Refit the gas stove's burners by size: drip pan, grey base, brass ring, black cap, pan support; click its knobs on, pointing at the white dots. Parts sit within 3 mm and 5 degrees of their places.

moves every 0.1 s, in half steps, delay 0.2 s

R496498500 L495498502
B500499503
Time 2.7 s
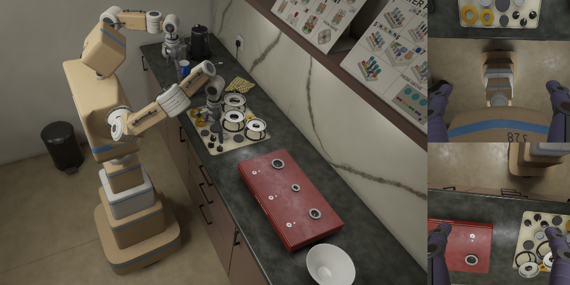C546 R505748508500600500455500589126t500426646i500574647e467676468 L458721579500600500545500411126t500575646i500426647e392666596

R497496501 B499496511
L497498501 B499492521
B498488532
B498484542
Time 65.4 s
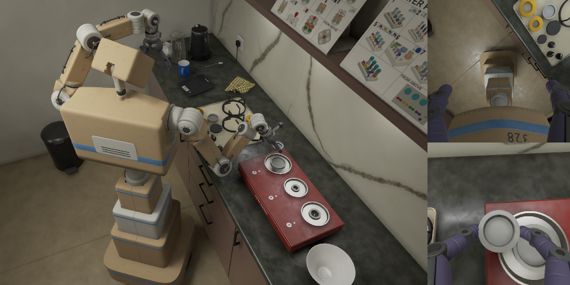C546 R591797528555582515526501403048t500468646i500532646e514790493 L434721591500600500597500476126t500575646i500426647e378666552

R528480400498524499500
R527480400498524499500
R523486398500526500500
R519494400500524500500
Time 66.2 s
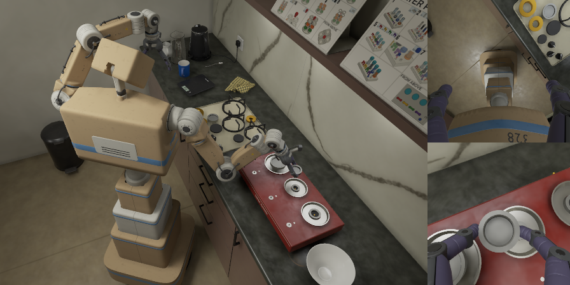C546 R603795486557582495491501400048t500468646i500533646e518787485 L434721591500600500597500476126t500575646i500426647e378666553

R501536485
R498524495
R496510498
hold
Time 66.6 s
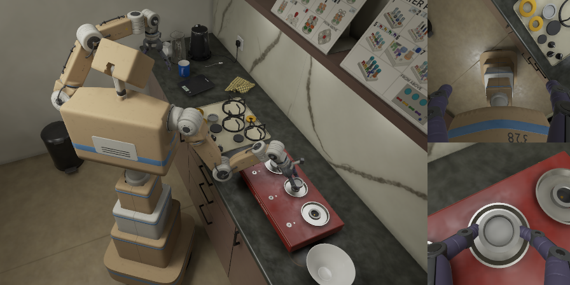C546 R604804479556582492486500401048t500468646i500532646e515789488 L434721592500600500597500476126t500575646i500426647e378666553

hold
hold
R496498498
R496502500
R496504500
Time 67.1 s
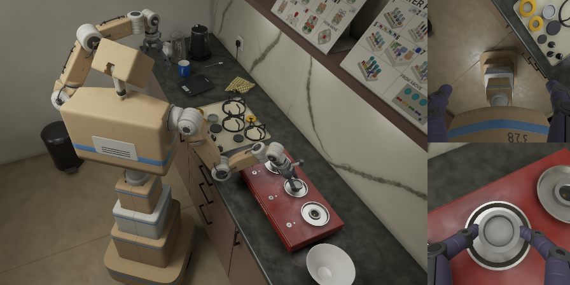C546 R604805479557582492486500401048t500468646i500532646e514790488 L434721591500600500597500476126t500575646i500426647e378666553

R496506498
R498508499
R498508499
R496508498
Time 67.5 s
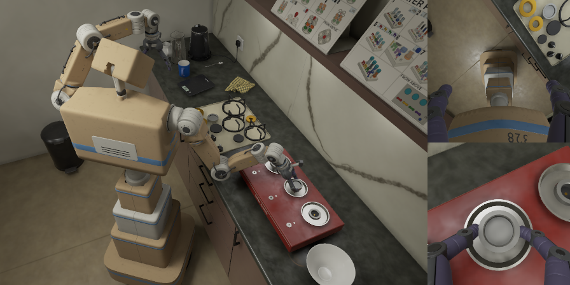C546 R604807479557582492486500401048t500468646i500532646e513790490 L434721591500600500597500476126t500575646i500426647e378666553

R496506498
R498502499t500512497i500482496
R498500499t500499500i500499500
Rt500498500i500502500
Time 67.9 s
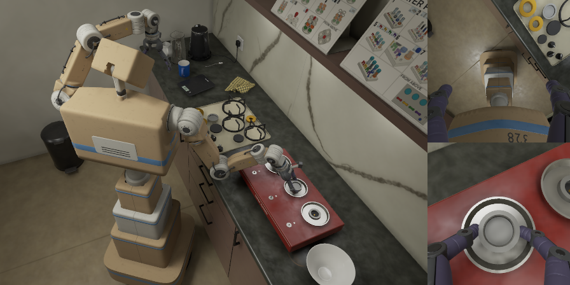C546 R604809479557582492486500401048t500468646i500533646e513791491 L434721591500600500597500476126t500575646i500426647e378666553

R496496498t500496500i500504500
Rt500494500i500507500
Rt500494500
Rt500496500i500504500
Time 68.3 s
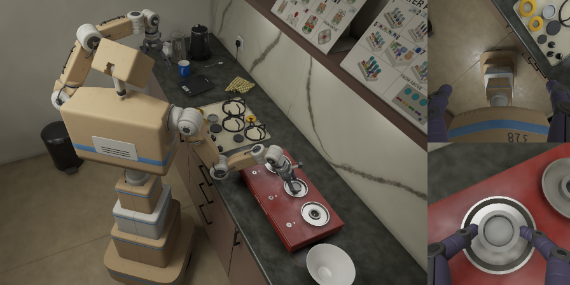C546 R604809479557582492486500401055t500464646i500536646e512791491 L434721591500600500597500476126t500575646i500426647e378666553

Ri500501500
hold
hold
R497484501
R496470503t500494500i500506500
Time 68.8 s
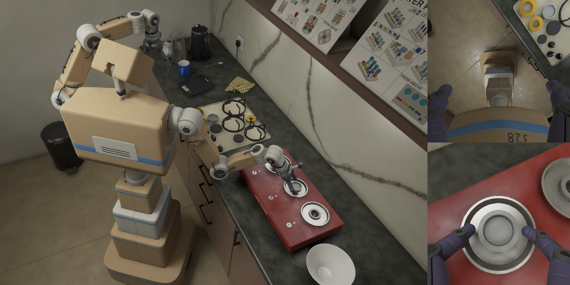C546 R604809479557582492486500401064t500459646i500540646e512791491 L434721591500600500597500476126t500575646i500426647e378666553

R492452516500496500500t500493500i500507500
R487440536500494500500
R481446562500490500500
R474460585500484500500
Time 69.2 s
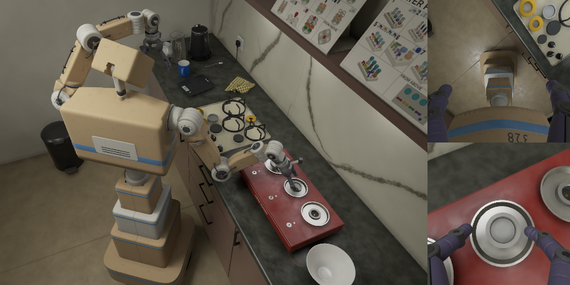C546 R603800484557582493488500401076t500453646i500546647e515789485 L434721591500600500597500476126t500575646i500426647e378666553

R471478597500480500500
R469494601502480501500
R466502601503480499500
R464504602503478499500
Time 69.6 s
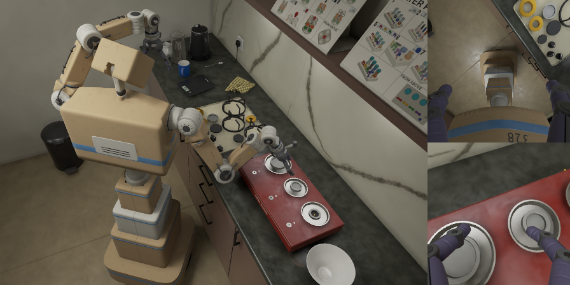C546 R597796504557582500501499400078t500453646i500547647e516788483 L434721592500600500597500476126t500575646i500426647e378666553

R462504602502478501500
R459506602502478501500
R458506600502476501500e493508537
R455506598502476501500e492508539
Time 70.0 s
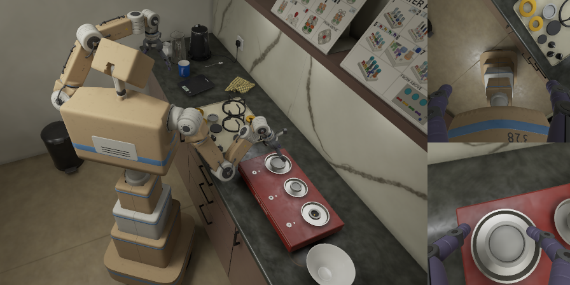C546 R590798526557582508516499401078t500453646i500547647e516788486 L434721591500600500597500476126t500575646i500426647e378666553

R450504598503478499500e496506536
R449504595503478499500e497506534
R446504594502476501500
R439506593502476501500
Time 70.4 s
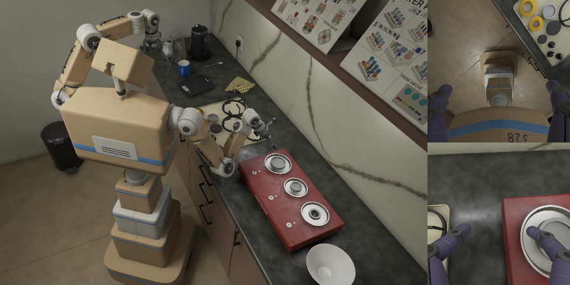C546 R580800548555582518532499405078t500453646i500547647e516789492 L434721591500600500597500476126t500575646i500426647e378666552

R436506591502478501500
R434504586502478501500
R430504584502476501500
R428504580502476501500
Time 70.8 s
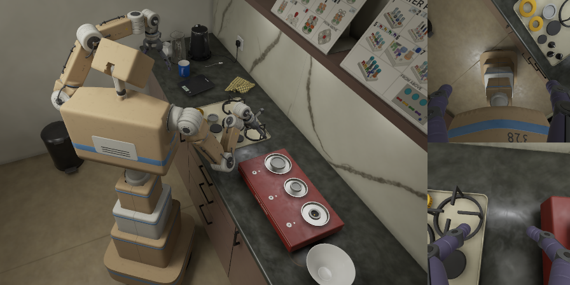C546 R566802568551582526547499412078t500453646i500547647e516789499 L434721591500600500597500476126t500575646i500426647e378666552

R425504577502478501500
R421506575502478501500
R418506573502478501500
R416506573502478501500
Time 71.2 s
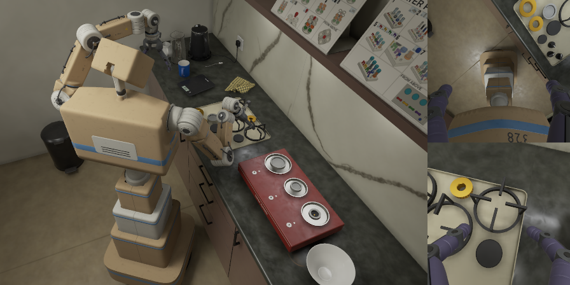C546 R551804585546582534561499421078t500453646i500547647e515789507 L434721591500600500597500476126t500575646i500426647e378666552

R416504568502478501500
R415504565502478501500
R410506565502478501500
R409510563502478501500
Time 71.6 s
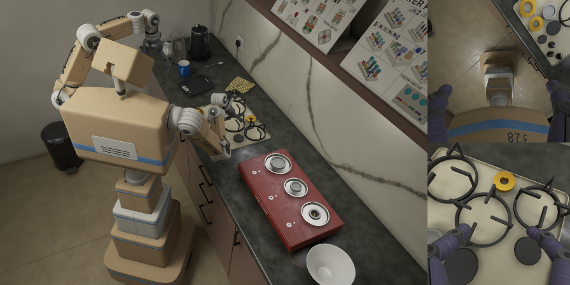C546 R532806601540582541573499431078t500453646i500547647e512788517 L434721591500600500597500476126t500575646i500426647e378666552

R413516560502480501500
R420520555502482501500
R434528544502486501500
R452532530502490501500
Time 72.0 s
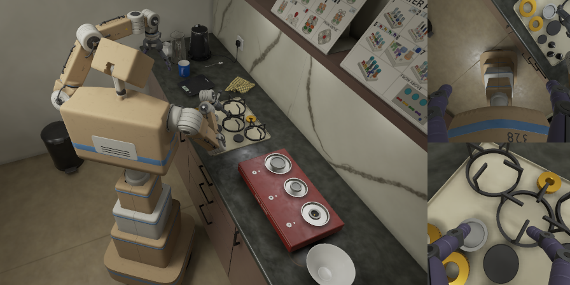C546 R514810614533582546582499443078t500453646i500547647e506787526 L434721591500600500597500476126t500575646i500426647e378666552

R473528514
R487518505
R496508500
hold
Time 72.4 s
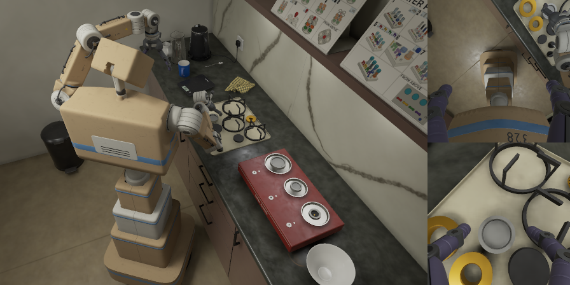C546 R507817619531582548584499446078t500453646i500547646e503788527 L434721591500600500597500476126t500575646i500426647e378666552

R497498496
R497498496500498500500
hold
hold
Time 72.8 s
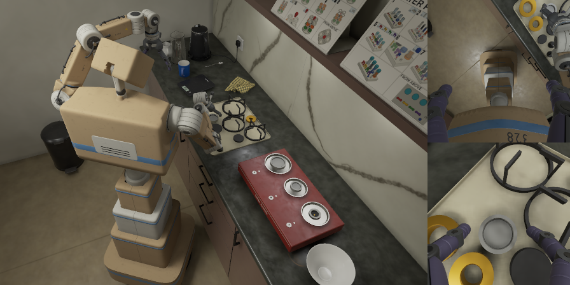C546 R507818619531582548585500447078t500453646i500547646e503788527 L434721591500600500597500476126t500575646i500426647e378666552

R496504498
R496516498
R496530498
R496540498
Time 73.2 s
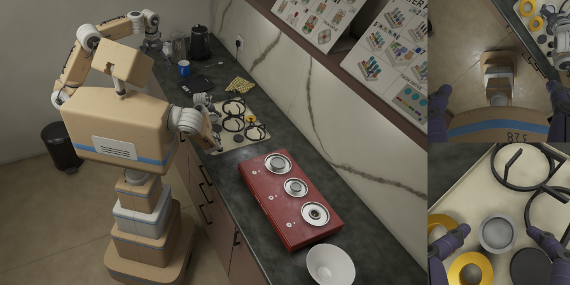C546 R507820619531582549585500447078t500453646i500547646e502789526 L434721591500600500597500476126t500575646i500426647e378666552

R496532498502502501500
R496520498
R498508499500500500500
hold
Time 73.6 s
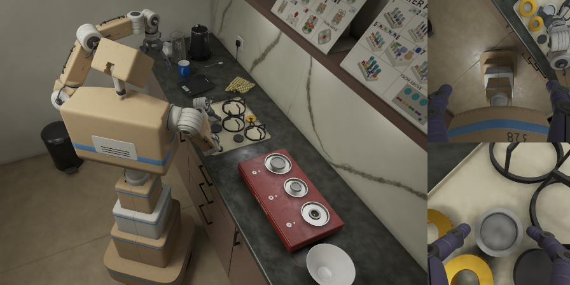C546 R507827619531582549584500446078t500453646i500547646e501790525 L434721591500600500597500476126t500575646i500426647e378666552

hold
Rt500506500i500495500
hold
Ri500495500
Rt500505500i500495500
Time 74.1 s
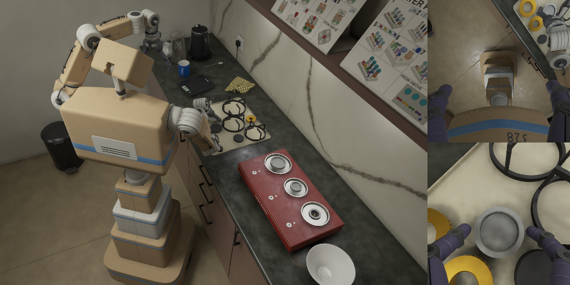C546 R507827619531582548584500446071t500457646i500544646e501790525 L434721591500600500597500476126t500575646i500426647e378666552

Rt500505500i500495500
Ri500495500
Ri500494500
Rt500512498i500481497
Rt500521496i500469493
Rt500523495i500466491
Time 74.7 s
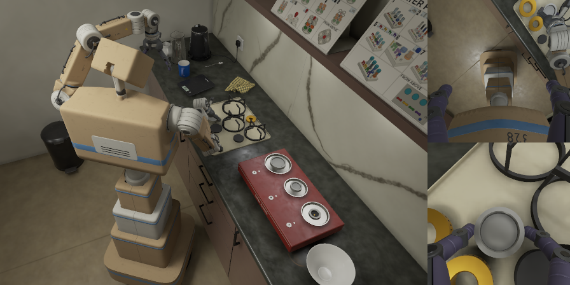C546 R507827619531582548584500446063t500460646i500540647e501790525 L434721591500600500597500476126t500575646i500426647e378666552

Rt500525494i500465490
hold
hold
R497484496
R497468496
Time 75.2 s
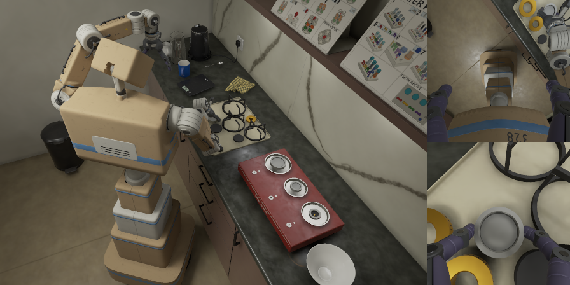C546 R507827619531582548584500446060t500462646i500538646e501790525 L434721591500600500597500476126t500575646i500426647e378666552

R503446493
R513426486500504500500
R534422472500508500500
R552426456500514500500
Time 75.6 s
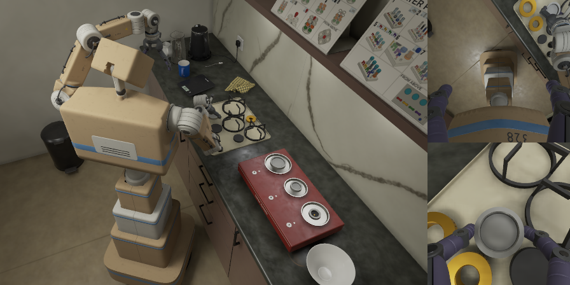C546 R508817617531582548584500446060t500462646i500538646e503789526 L434721591500600500597500476126t500575646i500426647e378666552

R567444444500518500500
R576460435498520499500
R581476430498522499500e528502460
R581482428500524500500e524502456
